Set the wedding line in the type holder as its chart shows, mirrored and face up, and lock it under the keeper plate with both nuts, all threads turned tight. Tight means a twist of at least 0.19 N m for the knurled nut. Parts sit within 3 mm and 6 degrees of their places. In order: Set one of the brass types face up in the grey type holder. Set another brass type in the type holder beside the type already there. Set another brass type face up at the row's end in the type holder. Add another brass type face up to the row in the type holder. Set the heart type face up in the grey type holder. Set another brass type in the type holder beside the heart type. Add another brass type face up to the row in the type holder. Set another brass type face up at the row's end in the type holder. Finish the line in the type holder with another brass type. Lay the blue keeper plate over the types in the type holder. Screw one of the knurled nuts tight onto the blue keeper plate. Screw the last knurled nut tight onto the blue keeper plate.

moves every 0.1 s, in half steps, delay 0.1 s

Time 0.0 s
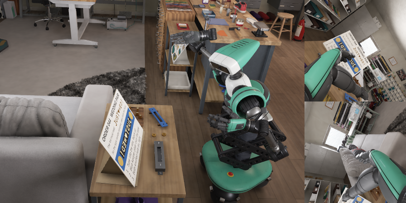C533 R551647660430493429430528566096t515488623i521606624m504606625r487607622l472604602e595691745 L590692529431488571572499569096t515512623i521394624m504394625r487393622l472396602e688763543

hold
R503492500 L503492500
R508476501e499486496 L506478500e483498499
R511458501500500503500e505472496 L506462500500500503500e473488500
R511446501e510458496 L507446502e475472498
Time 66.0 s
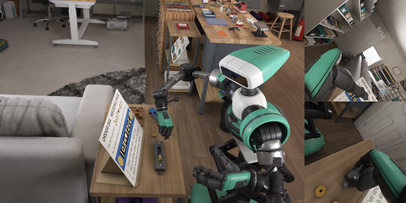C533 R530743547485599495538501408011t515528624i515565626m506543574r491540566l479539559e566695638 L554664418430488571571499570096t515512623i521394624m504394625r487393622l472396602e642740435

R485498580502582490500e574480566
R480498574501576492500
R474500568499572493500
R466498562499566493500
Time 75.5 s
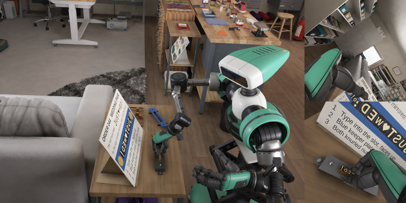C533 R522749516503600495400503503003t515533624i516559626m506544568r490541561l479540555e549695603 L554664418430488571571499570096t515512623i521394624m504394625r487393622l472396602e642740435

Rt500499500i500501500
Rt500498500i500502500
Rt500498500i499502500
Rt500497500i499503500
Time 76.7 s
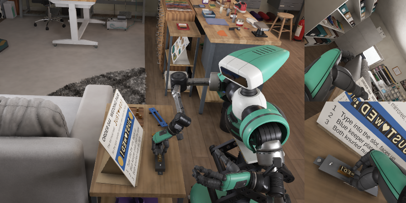C533 R522748516503600495400503503010t515529624i515565626m506543572r490541564l478540558e549694603 L554664418430488571571499570096t515512623i521394624m504394625r487393622l472396602e642740435

R504476520502498499500m500500502r500499501
R506482546503498500500l501500501
R507490574503496500500
R506496601506494500500e529488597
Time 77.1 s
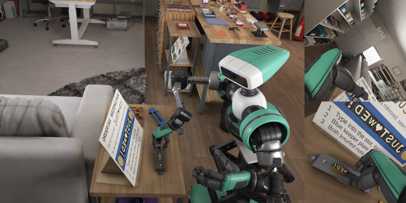C533 R523744523503600497400503502010t515529624i515565626m506543574r491540566l479539559e550692608 L554664418430488571571499570096t515512623i521394624m504394625r487393622l472396602e642740435

R505498615506492500500e542482609
R499498618506492500500
R493498613507492499500
R487498607508492501500
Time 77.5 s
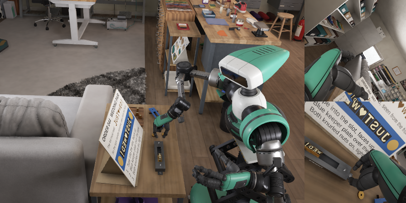C533 R524744547502600501400502496010t515529624i515565626m506543574r491540566l479539560e559690630 L554664418430488571571499570096t515512623i521394624m504394625r487393622l472396602e642740435

R479498601507492502500
R472498596506492500500e565486565
R467498590506492500500
R460496585507492502500
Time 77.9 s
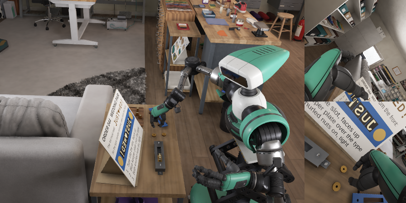C533 R520743568502600505401502490010t515529624i515565626m506543574r491540566l479539560e573688647 L554664418430488571571499570096t515512623i521394624m504394625r487393622l472396602e642740435

R455498579507492502500
R447498573506494500500
R439498567504494502500
R434498561505492503500
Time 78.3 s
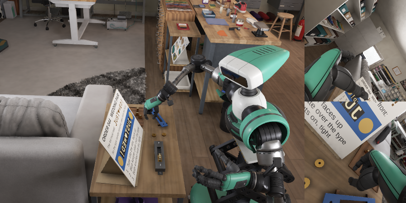C533 R510743585501600510401502485010t515529624i515565626m506543574r491540566l479539560e583687653 L554664418430488571571499570096t515512623i521394624m504394625r487393622l472396602e642740435

R427498556505492503500
R422498550505492503500e482494489
R414498544505492503500
R408498538507492505500
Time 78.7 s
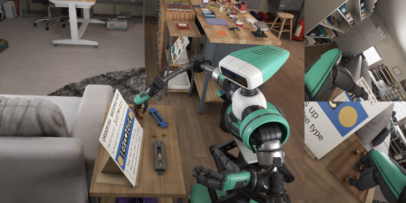C533 R494743597499599514402502479010t515529624i515565626m506543574r491540566l479539560e582687653 L554664418430488570571499570096t515512623i521394624m504394625r487393622l472396602e642740435

R403498532505492503500
R396498527505492503500
R392498520505492503500e440500444
R391498513505494506500e436500433
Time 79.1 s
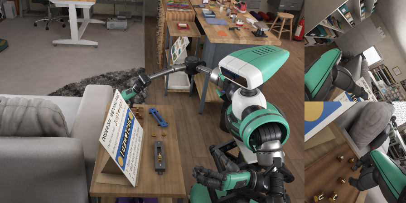C533 R473742605497598518404501473010t515529624i515565626m506543574r491540566l479539560e573687646 L554664418430489570571499570096t515512623i521394624m504394625r487393622l472396602e642740434

R407502507505494506500
R433510503
R460514500
R483512499
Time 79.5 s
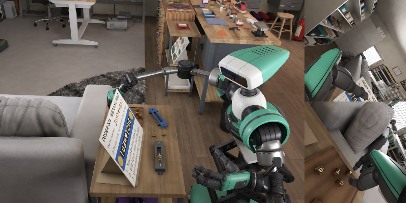C533 R455743607494598520405501470010t515529624i515565626m506543574r491540566l479539560e561688633 L554664418430488570571499570096t515512623i521394624m504394625r487393622l472396602e642740435

R496506498501498502500
hold
hold
hold
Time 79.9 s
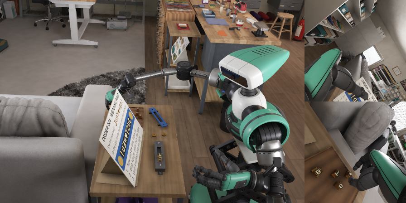C533 R454745607494598521405500469010t515529624i515565626m506543574r491540566l479539560e559689631 L554664418430488571571499570096t515512623i521394624m504394625r487393622l472396602e642740435

hold
R498500501498502501500
R495502504
R494508508500502500500
R492514507500502500500
